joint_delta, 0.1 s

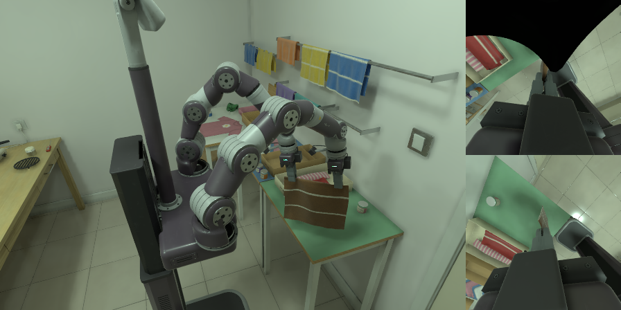R joints -15 36 12 75 -11 51 65, 557 -89 295, 14 -11 -98, -69 -72 -1, 2. L joints -21 16 19 105 8 31 -28, 429 28 284, 12 -13 -98, -68 -73 1, 8. Torso joints 785. Base. Camera -26 -772 927, 22 83 -50, 95 -29 -6

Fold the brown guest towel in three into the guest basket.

R499492496500495495433501 L471482494513472499617498 B500500500
